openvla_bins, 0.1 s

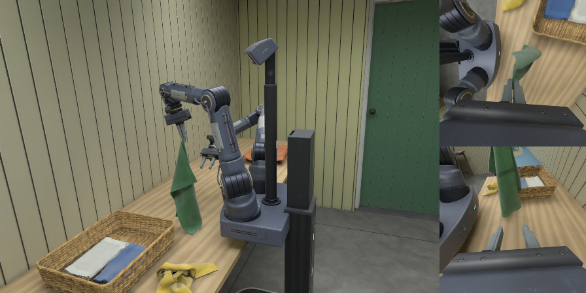R -76 111 1751, -31 72 -63, -92 -6 38, 42. L -164 -45 1467, 29 94 20, -92 21 33, 3. Base. Camera 1612, -5 -96 -28

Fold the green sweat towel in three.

128 128 128 128 128 128 97 130 124 127 130 133 131 1 128 128 128
